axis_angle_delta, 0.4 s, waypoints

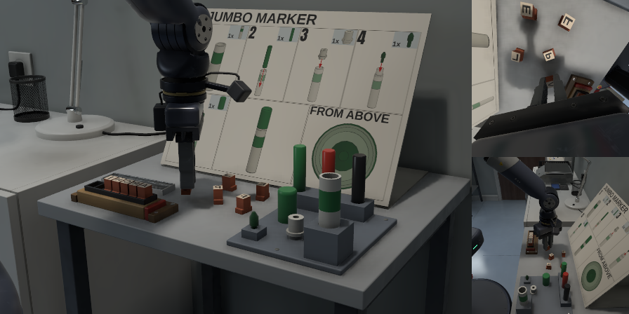R 484 197 36, -1 0 -100, -55 -84 1, 15. Base. Camera 58 -608 345, 51 81 -29, 84 -54 -2

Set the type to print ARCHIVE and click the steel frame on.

position: -0.4 0.2 3.1; rotation: 0.01 0.00 1.00 23.5; gripper: 0.8
